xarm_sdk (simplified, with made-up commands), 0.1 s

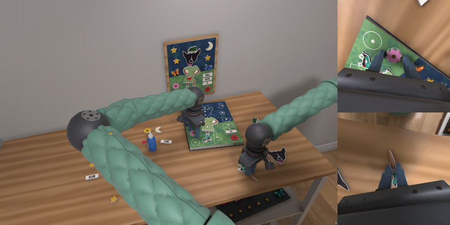R 507 -24 13, 0 0 -100, -31 95 0, 13. L 788 109 30, 1 0 -100, 98 19 1, 46. Base. Camera 5 417 835, 76 -19 -63, -29 -96 -7
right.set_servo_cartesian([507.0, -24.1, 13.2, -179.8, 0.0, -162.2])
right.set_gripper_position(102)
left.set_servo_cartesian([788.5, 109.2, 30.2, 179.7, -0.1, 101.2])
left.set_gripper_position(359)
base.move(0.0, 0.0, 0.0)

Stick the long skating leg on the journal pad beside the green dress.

right.set_servo_cartesian([508.2, -24.0, 19.8, -179.8, -0.1, -163.2])
right.set_gripper_position(70)
left.set_servo_cartesian([788.3, 110.9, 36.4, 179.7, -0.1, 101.2])
